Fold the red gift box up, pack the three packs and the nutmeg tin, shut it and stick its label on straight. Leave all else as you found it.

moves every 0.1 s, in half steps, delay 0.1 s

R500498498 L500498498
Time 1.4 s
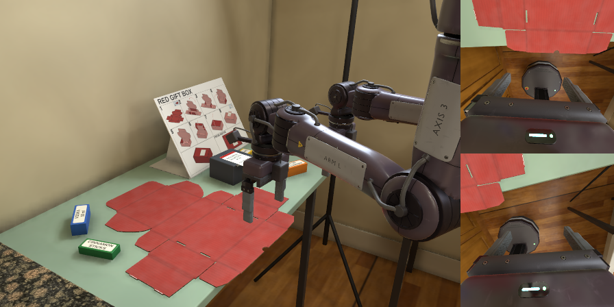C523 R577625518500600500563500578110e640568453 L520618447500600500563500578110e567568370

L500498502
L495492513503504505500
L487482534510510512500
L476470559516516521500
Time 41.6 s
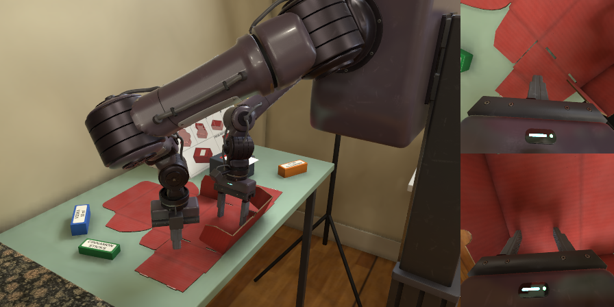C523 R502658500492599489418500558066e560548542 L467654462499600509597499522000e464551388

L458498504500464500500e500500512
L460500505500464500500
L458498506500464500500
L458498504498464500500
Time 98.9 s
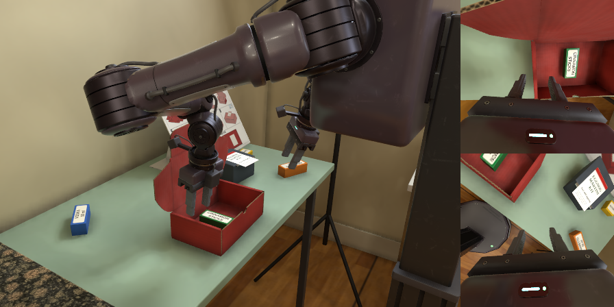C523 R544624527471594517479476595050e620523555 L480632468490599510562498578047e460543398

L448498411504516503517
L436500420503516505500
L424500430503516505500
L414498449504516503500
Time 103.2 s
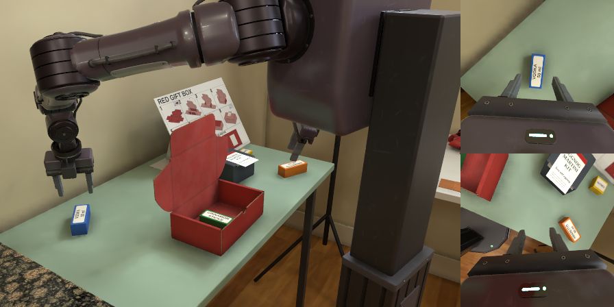C523 R549624541475594523499476597050e630523554 L398633491493596527597500525064e435533413

L500508500500502500500
L499522504500506500500
L498538508500510500500
L498546510500510500500
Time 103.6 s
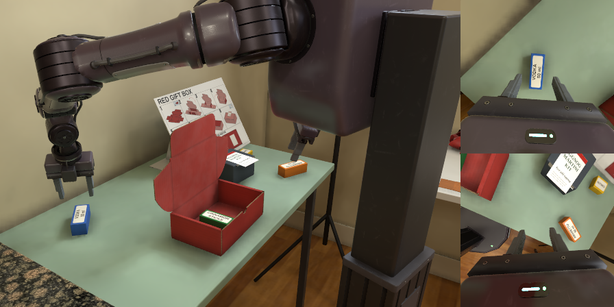C523 R549624541475594523499476597050e630523554 L398636492494596527598500522064e435535414

L501538506500508500500
L500522502500506502500
R502498498 L500512500
hold
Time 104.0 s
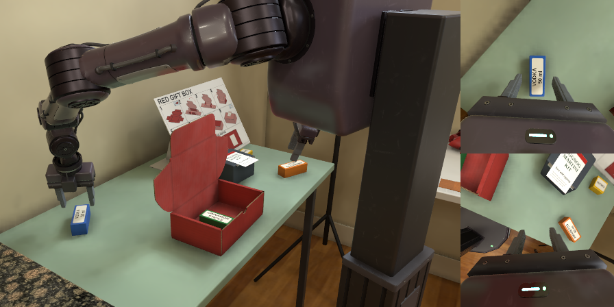C523 R549624541475594523499476597050e630523554 L397643494496596527599500516064e437539420

L502500500
hold
L502498498
hold
L502500498
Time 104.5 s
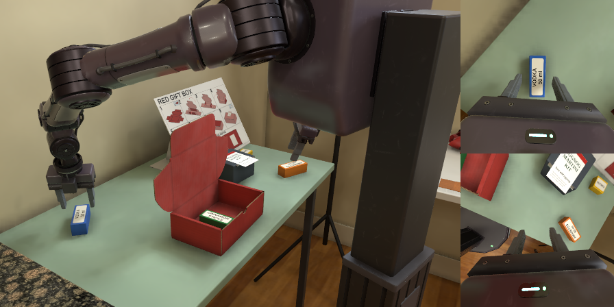C523 R549624541475594523499476597050e630523554 L397644494495596527599500516064e437539421

L502508498502496498500
L504520499502492498500
L504538501500492500500
L504548501500494500500
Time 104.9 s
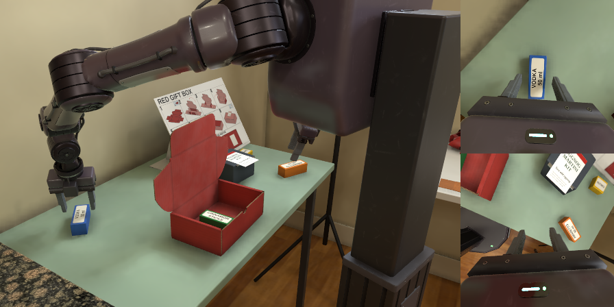C523 R549624541475594523499476597050e630523554 L397648494495596528598499520064e437541421

L502540498500496500500
L503528496
L502512498
hold
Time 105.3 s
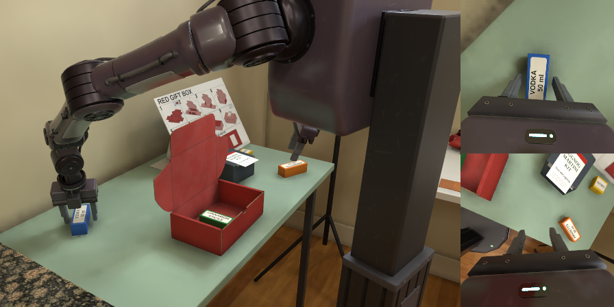C523 R549624541475594523499476597050e630523554 L398656494495596527598499522064e440546426

hold
L501498496500500502471
hold
L502498498
hold
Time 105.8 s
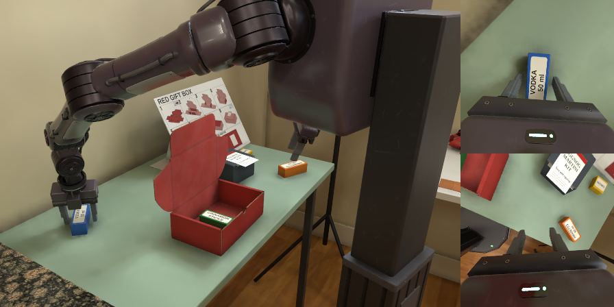C523 R549624541475594523499476597050e630523554 L397656494494596527598500522064e440546426

hold
hold
hold
hold
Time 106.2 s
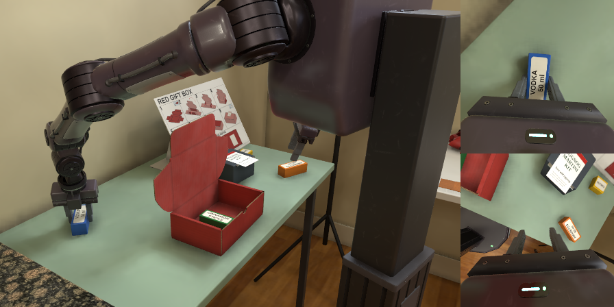C523 R549624541475594523499476597050e630523554 L398656494494596527598500522040e440546426

L502496498
L502486498500500500495
L500472498
L500448498
L503426496e483458472
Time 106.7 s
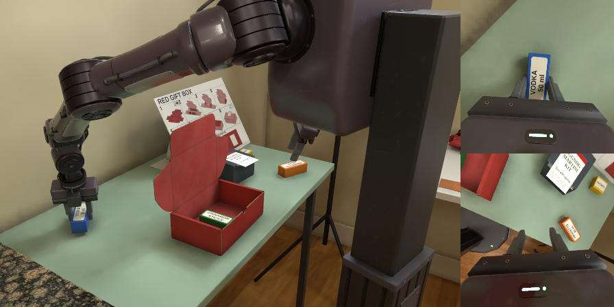C523 R549624541475594523499476597050e630523554 L398653494494596527598500522039e439545424

L502414498e483454472
L501420496500500498500e488462477
L502444498e494476487
L502468500e499488496
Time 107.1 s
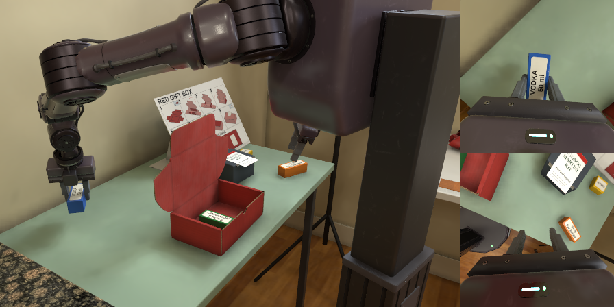C523 R549624541475594523499476597050e630523554 L397637494494596527598500522039e436536417

L502484500e500494502
L500490498
hold
L502496498
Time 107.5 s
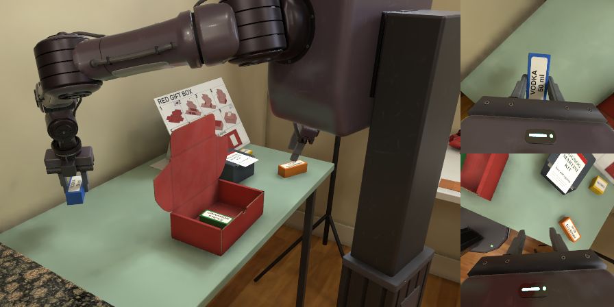C523 R549624541475594523499476597050e630523554 L397632494495596527598499522039e435534416

hold
hold
B499500501
B494498511
B484496528
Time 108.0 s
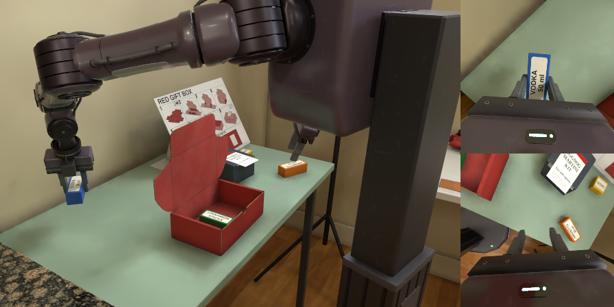C523 R549624541475594523499476597050e630523554 L397632493495596527598499522039e435534415

B473493544
B467492553
B467492553
B473493545
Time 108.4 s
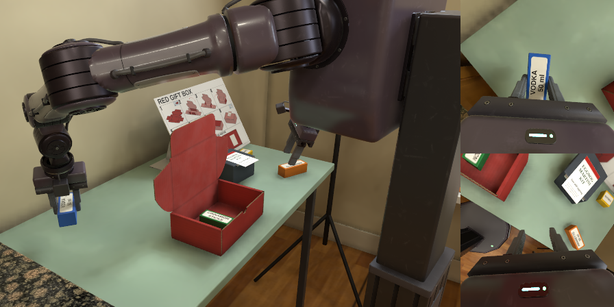C523 R545623531472594519485476596050e625523555 L402632463491596526593499536039e448533394

B483495529
hold
hold
hold
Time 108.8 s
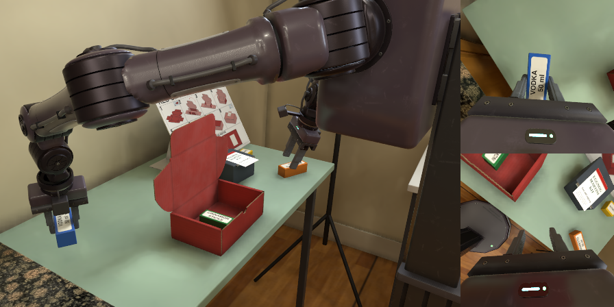C523 R544624526471594517478476595050e620523556 L407632448489596526591499542039e460534380

hold
hold
hold
hold
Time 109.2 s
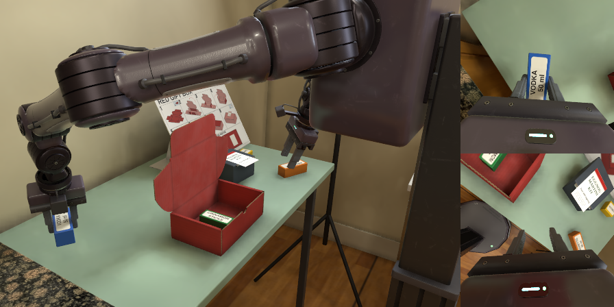C523 R544623527471594517479476595050e620523556 L406632448489596525591499542039e459534380

hold
hold
hold
L513496496500498500500
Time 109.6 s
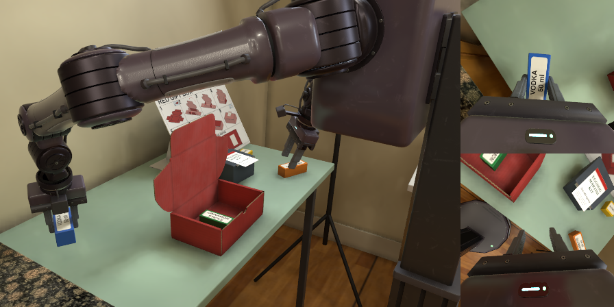C523 R544624527471594517478476595050e620523556 L406632449489596525591499542039e459534380

L527494495500496500500
L548496493500492500500
L567498492500490500500
L585500492500486500500
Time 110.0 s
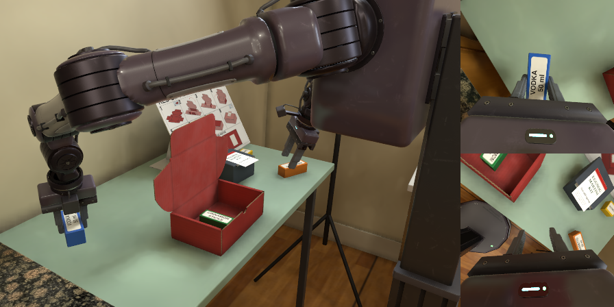C523 R544624527471594517479476595050e620523556 L413632448488596524589499546039e460534376

L596498490500484500500
L602498489500484500500
L602498489500484500500e512496468
L602498491500482500500
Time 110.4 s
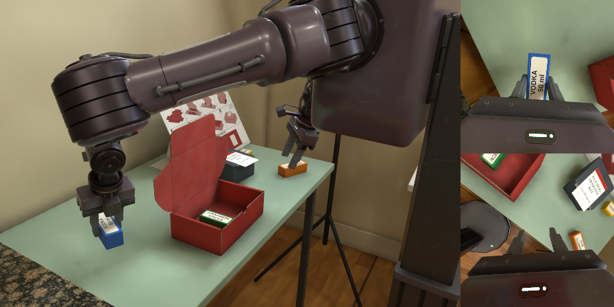C523 R544624527471594517479476595050e620523556 L434632446484596523583500556039e464534365

L601500493500482500500
L601500503500482500500
L599498517500482498500
L590498538500482498500
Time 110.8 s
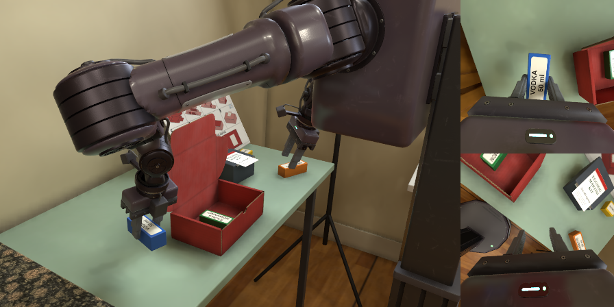C523 R544624527471594517478476595050e620523556 L456632445481596521574500568039e466535361

L579500554500480500500e481532578
L566500572500480500500e480536602
L555500584500482500500e488540616
L548500587500482500500e497538620
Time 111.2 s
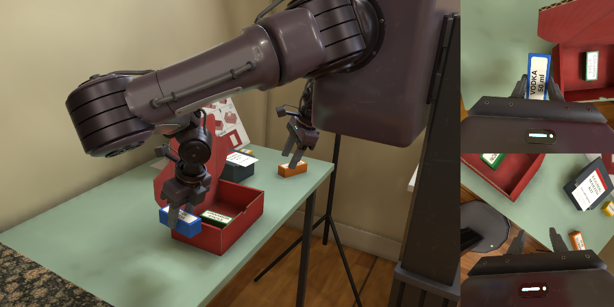C523 R544624527471594517478476595050e620523556 L472632459479596518563500578039e462542376

L543500586500482500500e506532615
L536498578500484500500e513524604
L531498563500488500500
L523498541500492500500
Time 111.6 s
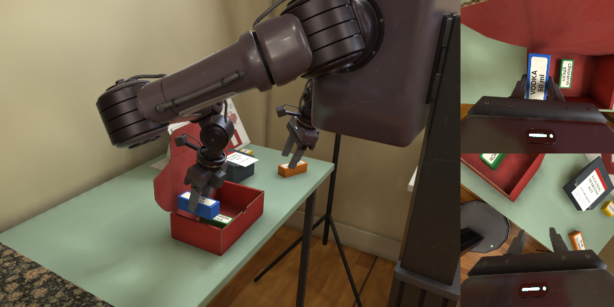C523 R544624527471594517479476595050e620523556 L481633477477596514553500585039e463549401

R501498496 L512498521
L504498509502498500500
L502498502
hold
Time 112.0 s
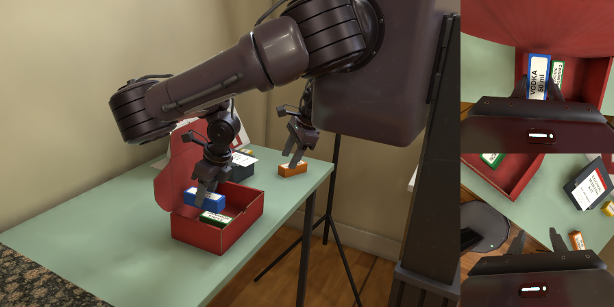C523 R544624527471594517479476595050e620523556 L484633482476596514550500587039e466551409

hold
hold
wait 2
L499498496
hold
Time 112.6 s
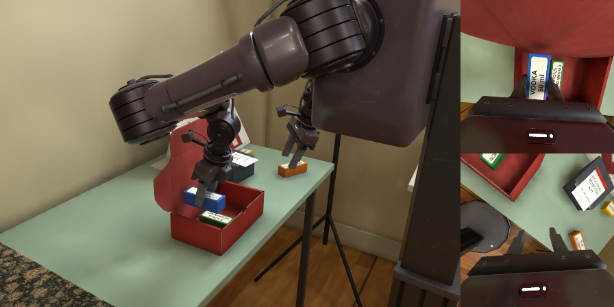C523 R544624527471594517479476595050e620523556 L484633482476596514550500587039e466551409

hold
hold
R498500508500502502534 L500510498
R494500521500506502500 L500524498
R485504544497512504500 L502548498
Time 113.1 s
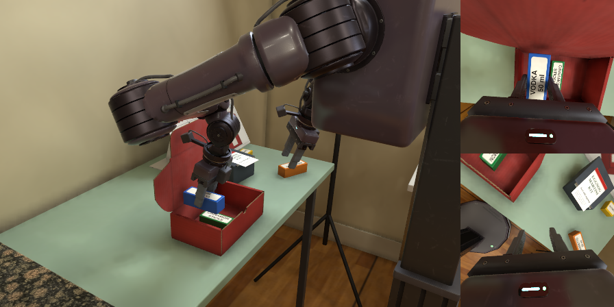C523 R544624528470594517479476595050e621523556 L484634482476596514550500586039e466551409

R477506565495518505500 L502568498
R472508582495522507500 L500572498e514520503
R468508592494524509500 L500568498e511516506
R469508598494526509500 L501550496
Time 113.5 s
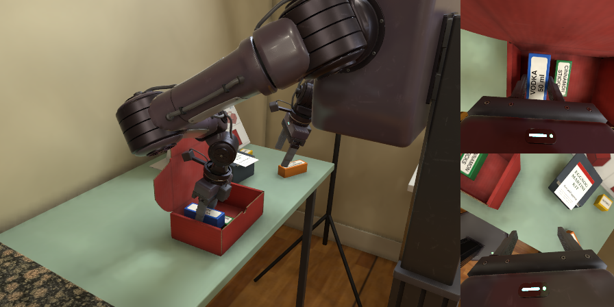C523 R539625542469593518492479597084e622522555 L484647483476596514550500587039e468556409

R469508598494526509500 L501530496500500500510
R467506596494526509500 L498510498500500500508
R467508596494526509500e468502510
R467508598494526509500e461502511 L501488496
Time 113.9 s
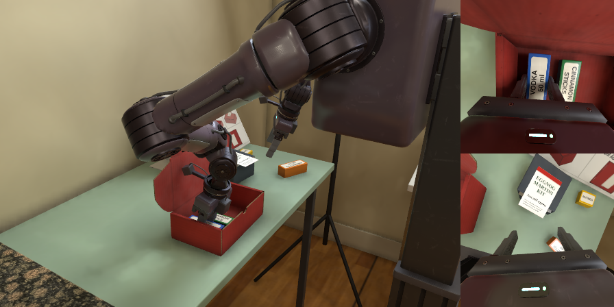C523 R532628564466592519513484598084e620523556 L484655483476596514550500587040e470558409

R467506598494526509500e457506510 L501474496
R469506596495526507500e453508509 L502450498
R469508596495526507500e447510508 L503430496500500500493
R469508598496526509500e442514507 L504414489502504500500
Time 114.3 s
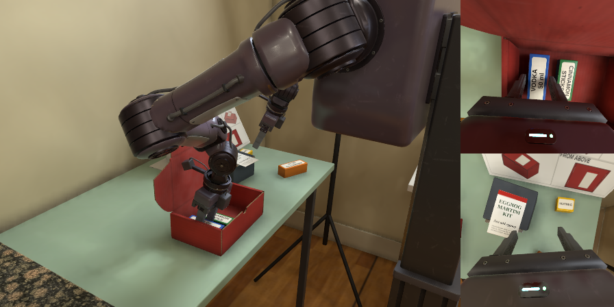C523 R525630586465591522533491594084e611524558 L484649483476596514550500586047e469556409

R469510596496526509500 L506410479504510501500
R470518592494524509500 L496424467508518502500
R474534581495522507500 L486444459512528502500
R482552552497514504500 L480458453514534503500
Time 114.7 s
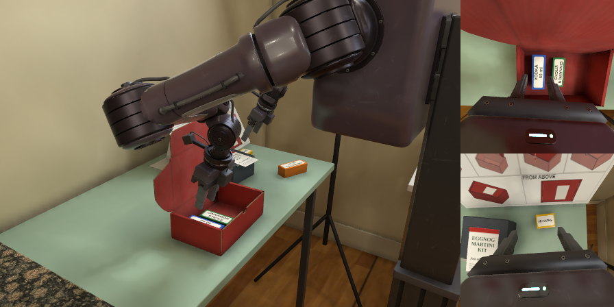C523 R518634609463590524551498586084e598528559 L484631479477595519557497582040e464550401

R492560521500506502500 L480464453514534503500e490456392
R501550504 L480464453516534503500
R504532499502502500500 L482464456516534503500
R505514497 L482464456514534503500
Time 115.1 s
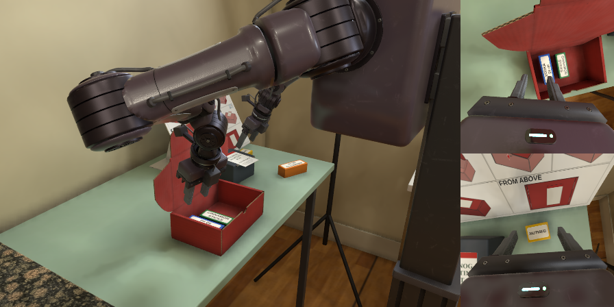C523 R515646616463589525557501582084e587538556 L479623469482592535576491564040e462541377

L480464455514534503500
L480464455516534503500
L480464457516534503500
L481466464516534503500
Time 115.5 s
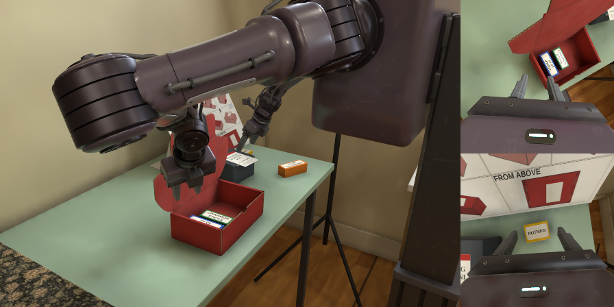C523 R516648616463589526558500582084e586539556 L475615460491587548590487541040e469531354

L479468472514534503500
L477468479514534503500
L476466487514534503500
R500498498 L476468497514534503500
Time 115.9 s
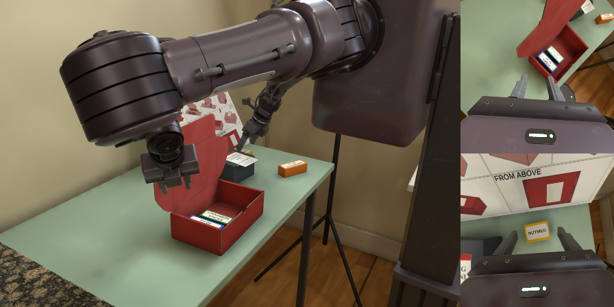C523 R516647616463589526558500582084e586539556 L470607453503581558598485515040e476524342

L474470507516532501500
L472470517514532501500
L471470525514532503500
L469470535514532503500
